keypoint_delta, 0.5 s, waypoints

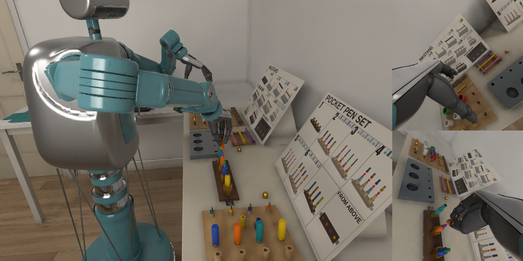R 59 364 742, 5 100 7, 61 -9 79, 2, tips 15 38 124, 24 55 125, 7 56 125. L -14 267 1147, 0 100 0, -100 0 -3, 96, tips 15 12 123, 21 -106 124, 4 -106 125. Base. Camera 492, -3 40 92, 100 7 0

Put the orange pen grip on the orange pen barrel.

R500504501502499499496501492t501508497i498495498m500496498 L500500500501499501501500501 B500500500
